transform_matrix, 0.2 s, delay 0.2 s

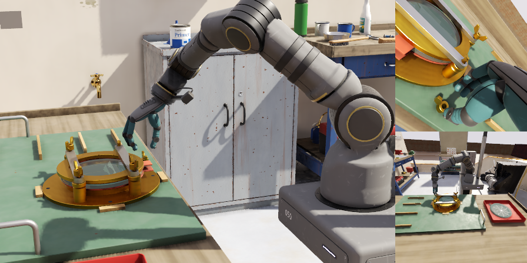R 391 -390 63, 0 0 -100, 100 -9 0, 30, tips 13 18 104, 18 60 105, 4 60 105. Base. Camera 644 873 476, -28 -92 -29, -95 30 -1
matrix: 0.089 0.996 -0.001 0.391 0.996 -0.089 -0.003 -0.390 -0.003 -0.001 -1.000 0.063; gripper: 0.030; thumb: 0.013 0.018 0.104; index: 0.018 0.060 0.105; middle: 0.004 0.060 0.105
base: 0.000 0.000 0.000

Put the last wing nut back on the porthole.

matrix: 0.017 1.000 -0.001 0.390 1.000 -0.017 0.000 -0.392 0.000 -0.001 -1.000 0.031
